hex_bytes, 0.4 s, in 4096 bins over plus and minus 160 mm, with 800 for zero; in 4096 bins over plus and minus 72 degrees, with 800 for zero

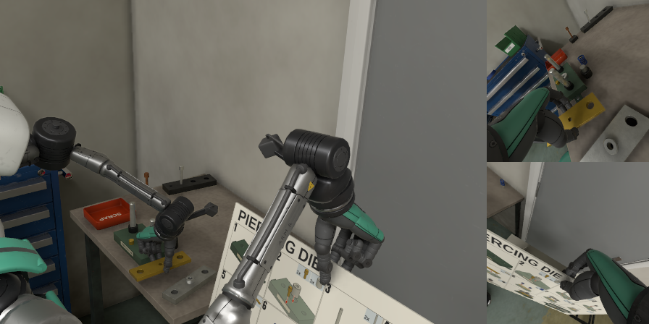R 145 504 727, -14 98 -12, 79 18 59, 0, tips 16 39 124, 25 50 126, 7 52 125, -10 43 56, -22 42 51. L -169 858 1266, -2 100 1, 56 2 -83, 38, tips 15 -21 124, 23 -74 125, 6 -74 126, -10 -43 56, -22 -42 51. Base. Camera 907, 2 42 91, 100 -4 0

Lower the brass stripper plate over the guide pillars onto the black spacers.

800800800800800800FFF8008008008008008008008008008008008008008008008047AC503804807A6CC1D800800800800800800800800800800800800800800800800800800
